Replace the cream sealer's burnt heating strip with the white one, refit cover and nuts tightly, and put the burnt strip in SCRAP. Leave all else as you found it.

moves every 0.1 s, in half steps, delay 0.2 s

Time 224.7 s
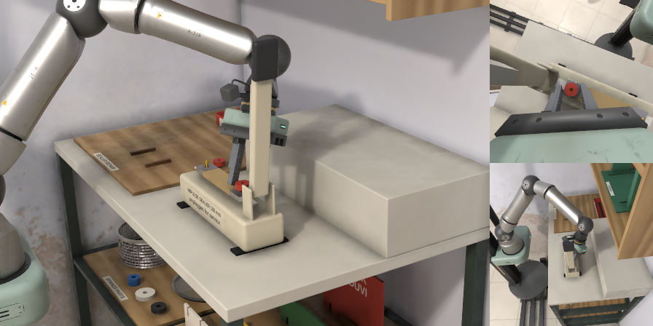C521 R497637584476591467418500558034e426564630

R502500499502396499500
R502500499504386499500
R502500499504384501500
R503500501504384501500
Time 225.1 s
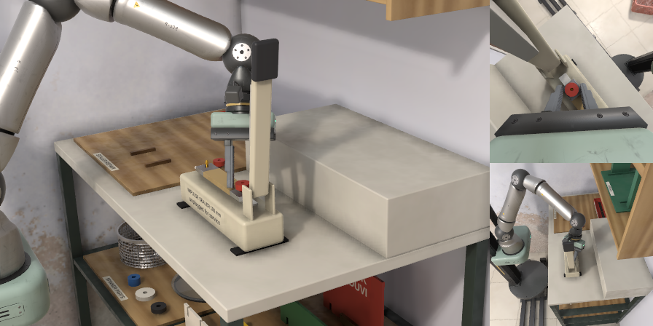C521 R497637584504592462401500488034e411552623

R503500501503386501500
R503500501503396501500
R501500502501408502500
R501498502501414502500
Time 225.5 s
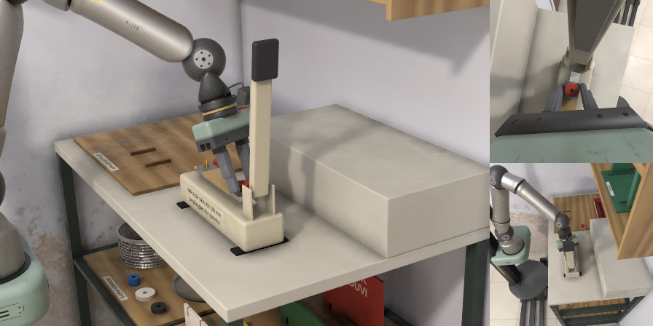C521 R498638584530593480444500417034e399543604

R501498502501416504500
R500500500501430504484
R500500500500484500500
R500500500500540500500
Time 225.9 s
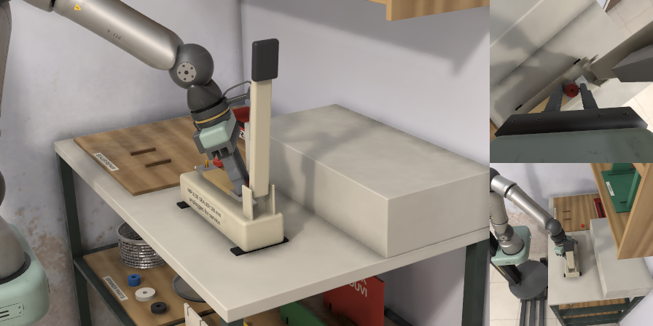C521 R498637585534594501501500400026e397542597

R500500500500572500500
R500500500500584500500
R500502500500592500490e525514555
R500502500500604500500
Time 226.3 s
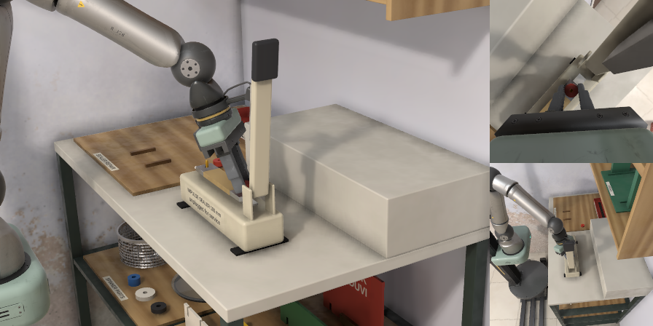C521 R498637584531594485457500410026e398543601

R500502500500614500500
R500502500500616500500
R499500503500618500500
R499500503498618501500
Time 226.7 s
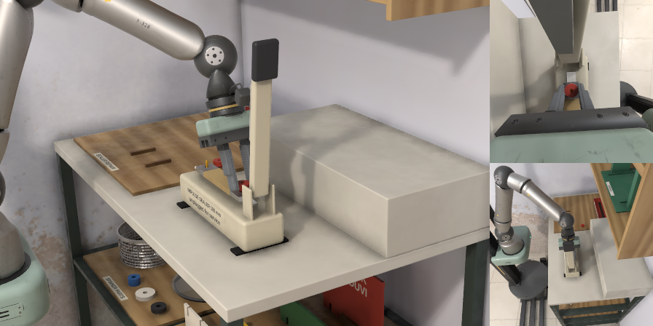C521 R497637584513594469408500461025e405547613

R501500502498612501500
R501500504497600499500
R503500503497574499500
R503500503499536498500
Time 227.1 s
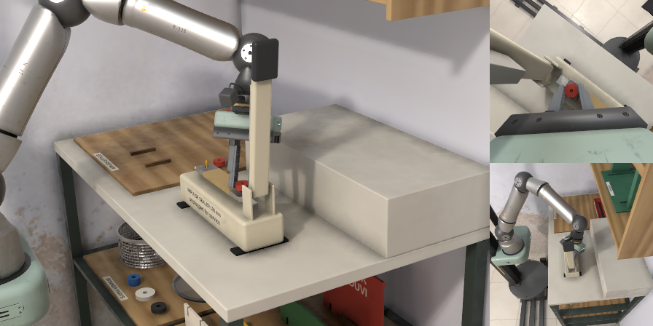C521 R497637584484594470410499544025e420558626

hold
hold
R505500503499472498510
R505500503499442498509
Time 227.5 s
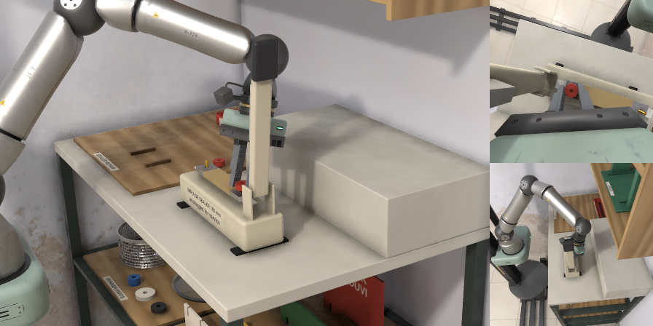C521 R496637584477594474424499565025e426563628

R500500500500416500500
R502500499500394500500
R502498499499386498500
R502498499499384498500
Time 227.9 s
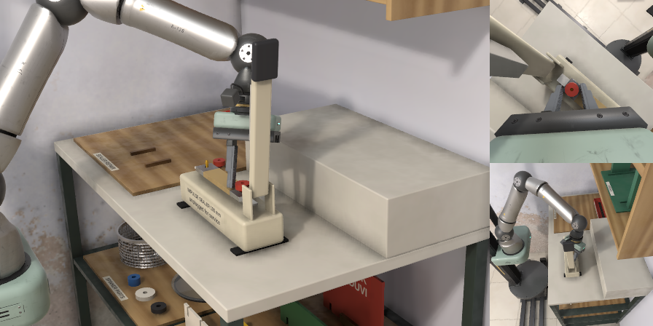C521 R497638584493594467402499520034e419558626

R503500501500384500500
R503500501500388500500
R501500502500396500500
R500498500500406500500
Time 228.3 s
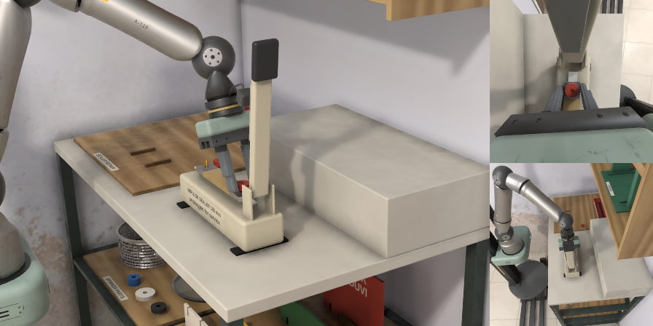C521 R498638584522594474423500436034e404546611

R501500502500412500500
R501500502500414500500
R500500500500438500484
R500500500500498500500
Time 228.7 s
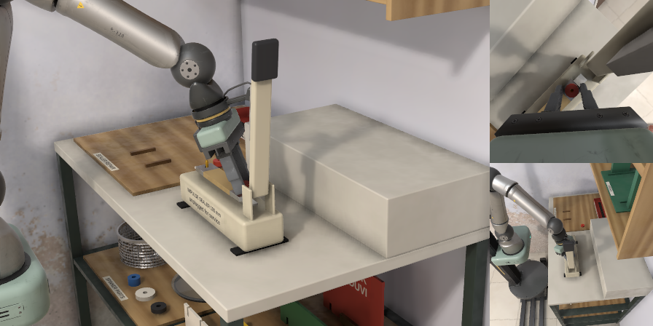C521 R498638585534594495485500401034e398542599

R500500500500548500500
R500500500500574500500
R500500500500584500500e514508544
R500500500500594500500
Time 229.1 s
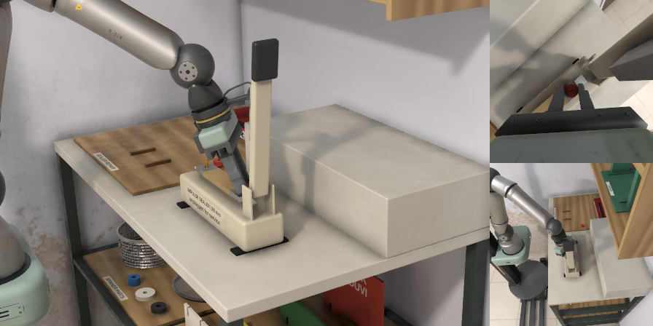C521 R498638584533594490470500405026e398543599

R498500501500608500490
R498500501500616500500
R499500503500616500500
R501500502500616500500
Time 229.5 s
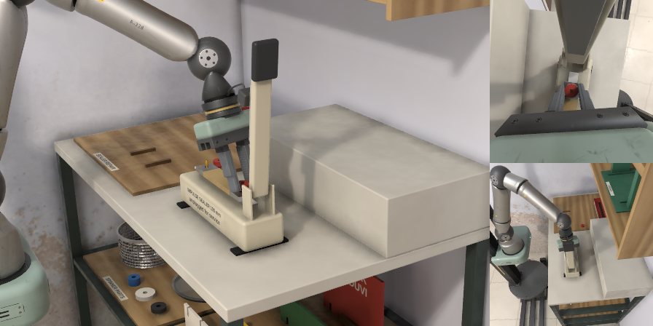C521 R497638584518594472416500445026e403545609

R501500504498616501500
R501500504497610499500
R501500504497598499510
R503500503499550498509
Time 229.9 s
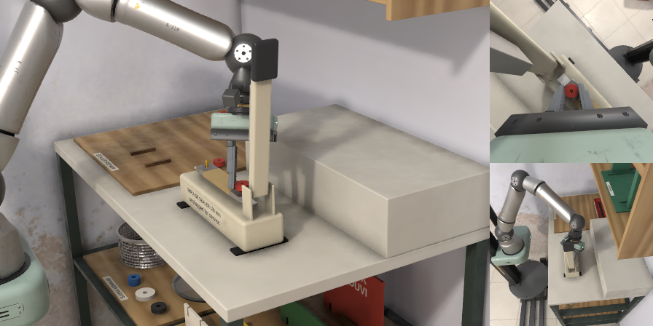C521 R496638584486594469408499539026e421559626

R503500501499486498500
R499498498500434500500
R502500499500400500500
R502500499499386498500
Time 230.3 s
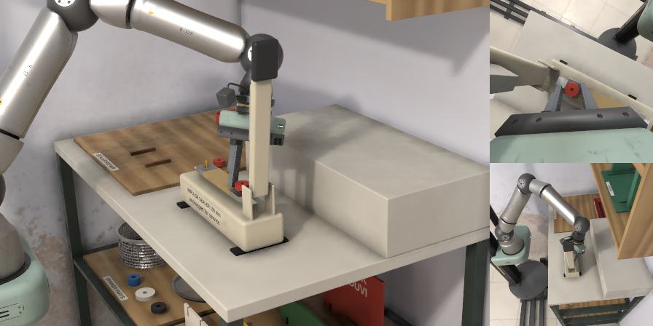C521 R497638584484594470411500546035e423561627

R501498502499386498500
R503498501500384500500
R502500499500384500500
R502500499500392500500
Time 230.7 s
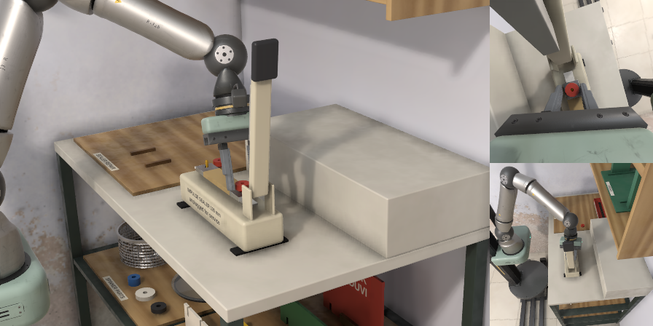C521 R497638584513594469407500462035e409549617

R501498502500404500500
R501500502500410500500
R501500502500412500500
R501500502500422500484
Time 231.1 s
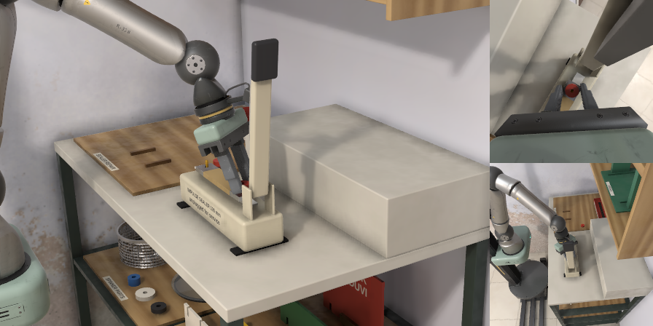C521 R498638585532594487462500407035e399543602

R500500500500472500500
R500500500500532500500
R500500500498566501500
R500500500500580500500
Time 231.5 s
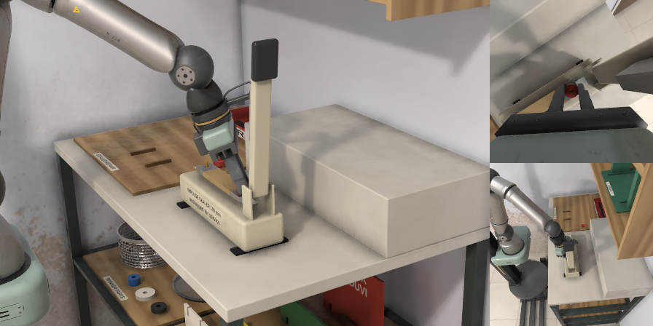C521 R498638584534594499496500400025e397542596

R500500500500590500500e521510550
R500500500500604500492
R498500501500612500500
R499500503500616500500
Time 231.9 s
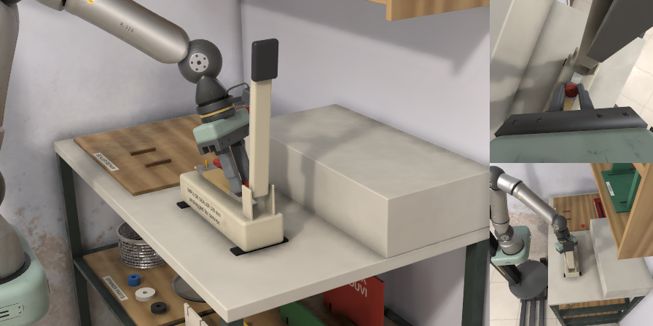C521 R497638584526594478437499422025e400543604

R501500502500618500500
R501500502499616498500
R501500504499612498500
R501500504497602499500
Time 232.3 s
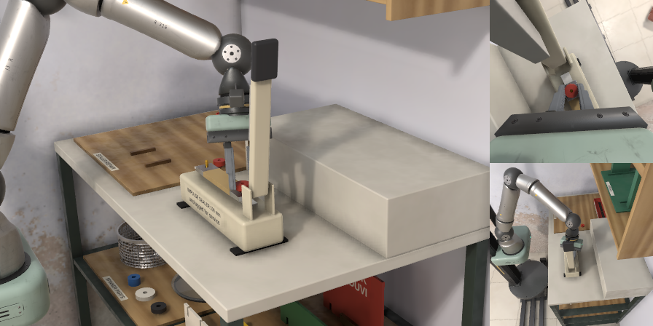C521 R497638584499594466400499500024e412551619

R504500505497582499500
R504500505497544499500
hold
R506500504499502498500
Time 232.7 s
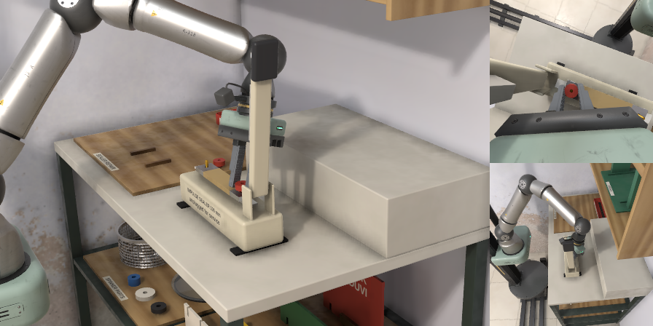C521 R496638584478594474423499563024e425561627

hold
R506500504499492498510
R505500503499466498500
R505500503500438500500e463476497
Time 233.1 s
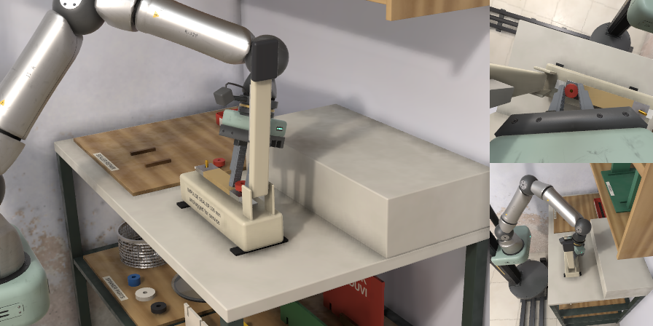C521 R496638584477594474424500564024e426562627

R502498499500412500500
R502500499500392500500
R500500500500386500500
R503500501500384500500
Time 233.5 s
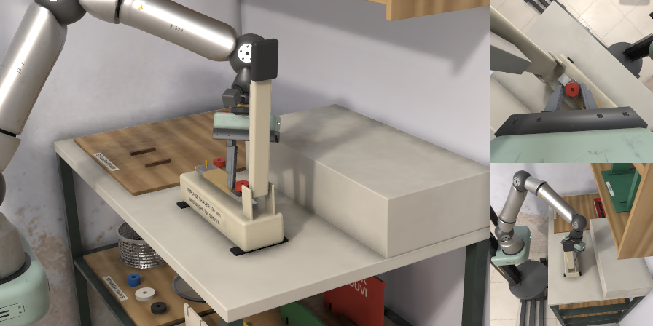C521 R497638584498594466400499504034e414554623

R503498501502384499500
R502498499502388499500
R500500500500398500500
R501500502500408500500
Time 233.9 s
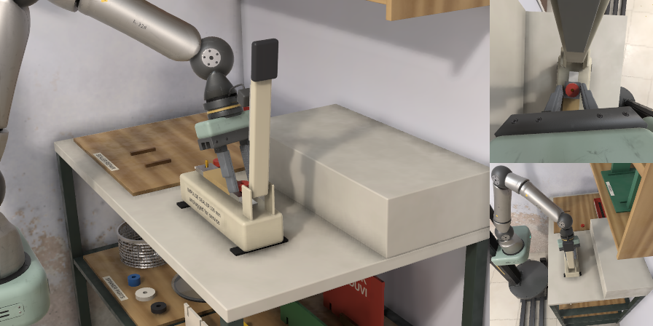C521 R497638584523594475426500433034e404546610

R501498502500412500500
R501500502500414500500
R501500502500450500485
R500500500500510500500
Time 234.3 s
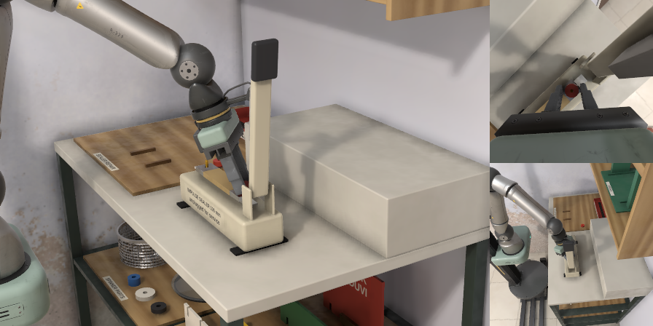C521 R498638585534594496488500401034e398542598

R500500500500556500500
R500500500500576500500
R500500500500586500492
R500500500500598500500e528516558
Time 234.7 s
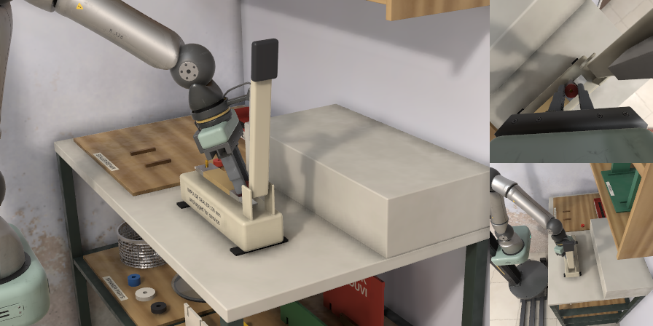C521 R498638584532594489467500406024e398543600

R498500501500608500500
R499500503500614500500
R499500503500618500500
R501500502500618500500
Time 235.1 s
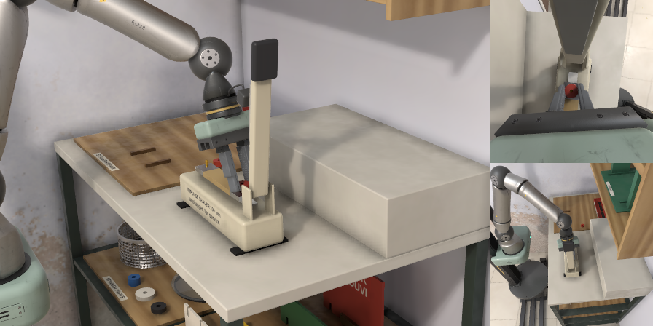C521 R497638584517594471414500448024e403546609

R501500504500616500500
R501500504498606501500
R504500505498592501510
R504500505499538498500
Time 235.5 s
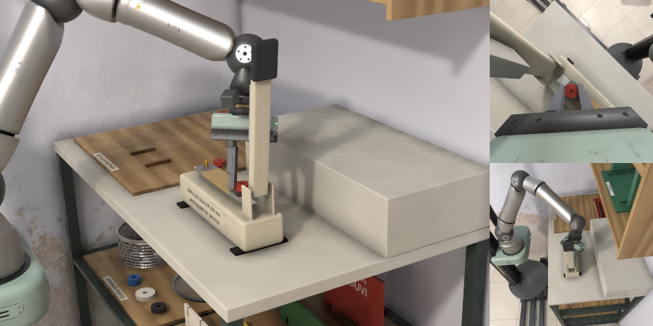C521 R496638584485594469409499542024e421559625

R502500499497474499500
R499498498500426500500
R502500499500398500500
R499498498500386500500
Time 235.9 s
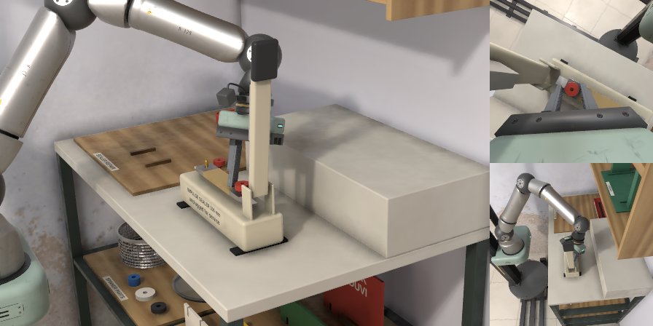C521 R497638584485594469410500543034e423560626

R501498502500384500500
R503500501500384500500
R503500501500384500500
R502500499500394500500
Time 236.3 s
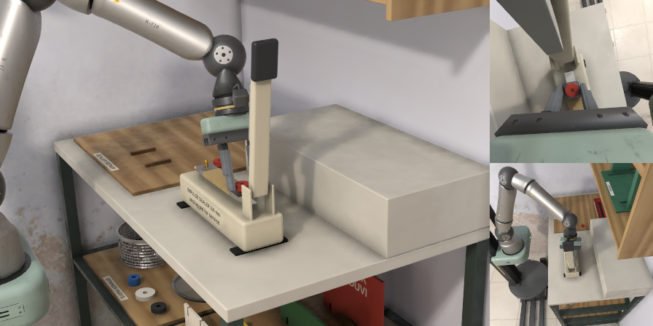C521 R497638584514594469409500458034e408549616

R501500502500406500500
R501500502500410500500
R500500500500414500500
R500498500500430500485
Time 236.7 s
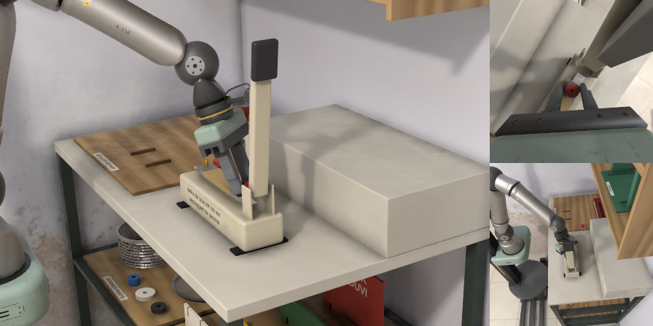C521 R498638585532594488465500406034e399543601

R500500500500484500500
R500500500500540500500
R500500500500570500500
R500500500500582500500
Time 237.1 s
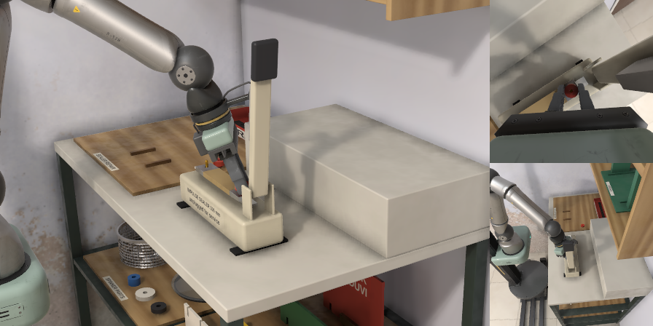C521 R498638584534594498494500400026e397542596

R500500500500592500490e524512553
R500500500500606500500
R501500502500614500500
R501500502500616500500
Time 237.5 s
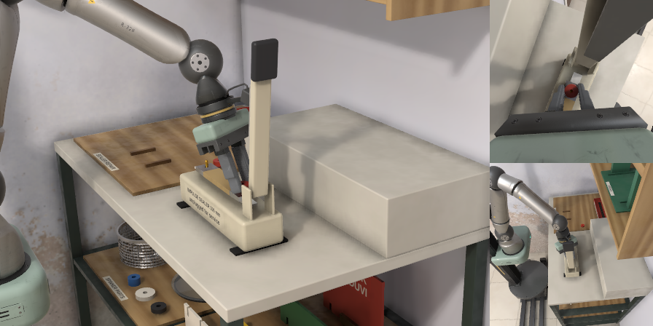C521 R497638584525594478434500425026e400544604

R501500502500616500500
R501500504498618501500
R501500504497612499500
R504500505497600499500
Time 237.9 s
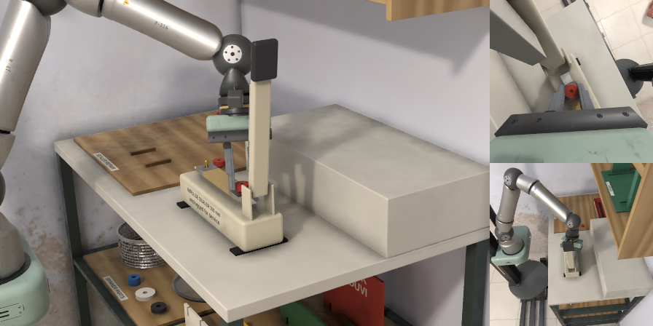C521 R497638584498594467400499504026e412551619

R504500505499574498500
R506500504499536498500
hold
hold
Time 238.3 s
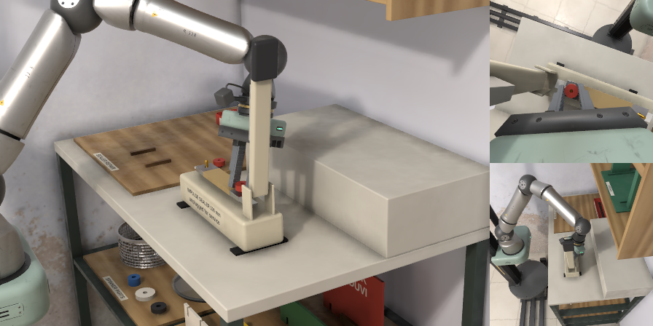C521 R496638584477594474424499565026e426562626

R506500504499472498510
R507500502499442498508
R504500501499414498500
R502500499500394500500
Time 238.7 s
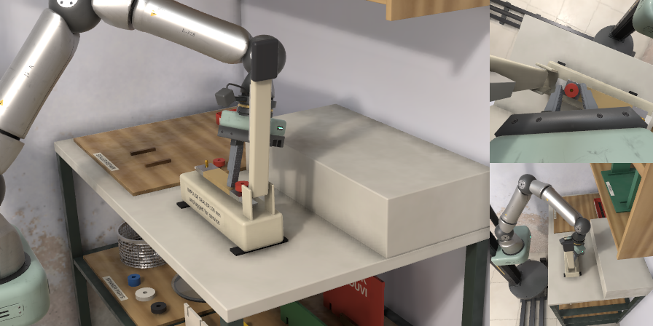C521 R497638584481594471415499553036e425561626

R501498502500386500500
R503500501500384500500
R502498499500384500500
R502498499500388500500
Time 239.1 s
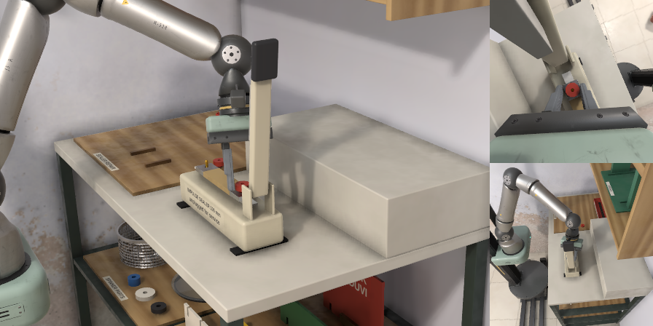C521 R497638584512594468407500464034e408548615

R501500502500396500500
R501500502500406500500
R501500502500410500500
R500500500500414500500
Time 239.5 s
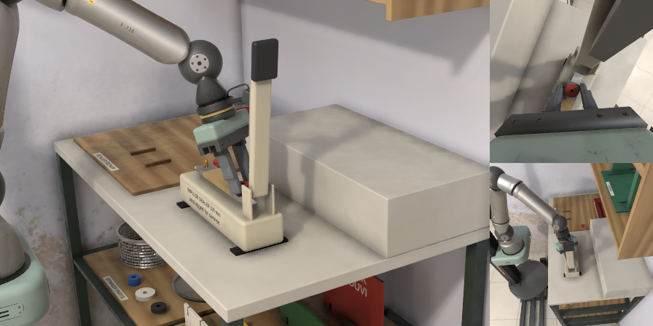C521 R498638585530594484453500412034e400543603

R500500500500440500485
R500500500500498500500
R500500500500548500500
R500500500500574500500
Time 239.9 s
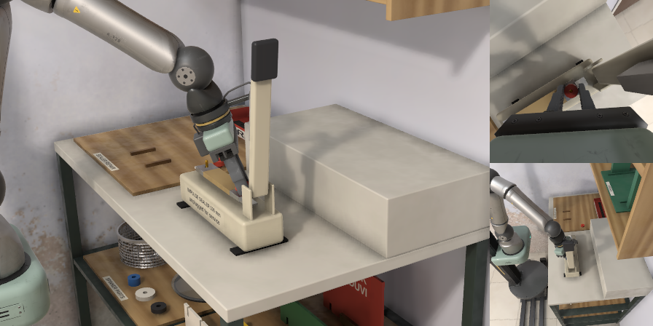C521 R498638585534594500501500400026e397542596

R500500500500584500500
R498500501500592500500e524512553
R498500501500602500490
R499500503500610500500
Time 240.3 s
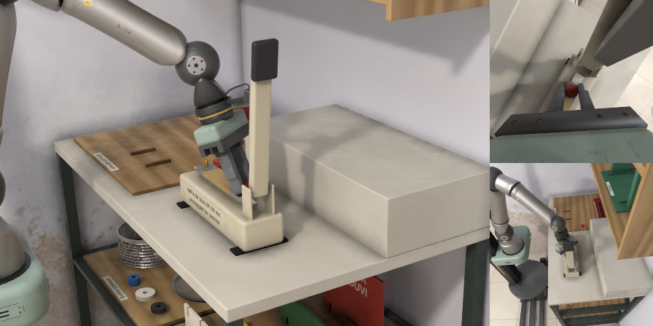C521 R498638584529594482447500415026e399543601

R501500502500616500500
R501500502500618500500
R501500504499616498500
R502500506497610499500
